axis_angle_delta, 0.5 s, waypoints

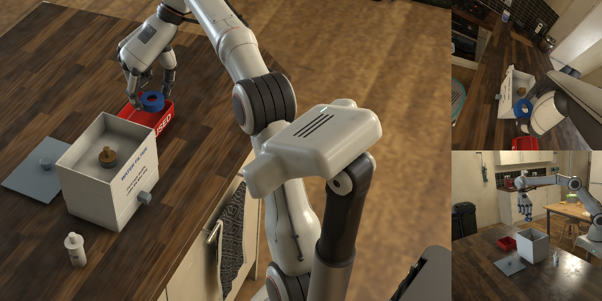R 611 -171 260, 0 0 -100, 23 97 0, 30, tips 22 31 176, 22 102 178, 9 64 89, -15 61 80, -31 60 72. Base. Camera -265 636 1279, 44 -55 -71, -78 -63 0

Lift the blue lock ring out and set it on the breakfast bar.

position: -1.3 -4.6 -5.6; rotation: -0.03 0.00 -1.00 16.2; gripper: 1.5; thumb: 0.2 1.9 -0.4; index: 0.2 -2.0 -0.4; middle: 0.0 0.0 0.0; ring: 0.0 0.0 0.0; little: 0.1 0.0 0.0
base: 0.0 0.0 0.0
